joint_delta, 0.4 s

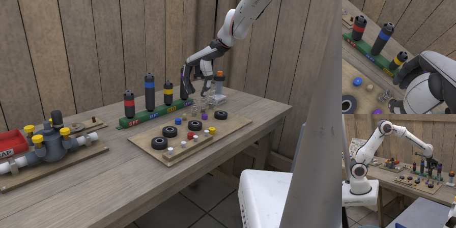R joints -18 31 93 33 38 -80, 670 299 900, -1 0 -100, 56 83 0, 37, tips 21 37 176, 34 96 178, 9 96 178, -14 57 94, -30 55 85. Torso joints 488. Base. Camera -270 280 1218, 90 12 -41, 13 -99 1

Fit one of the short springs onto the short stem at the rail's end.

R500503505510490493501t500500500i500501500m500500500r500501500l500500500 B500500500
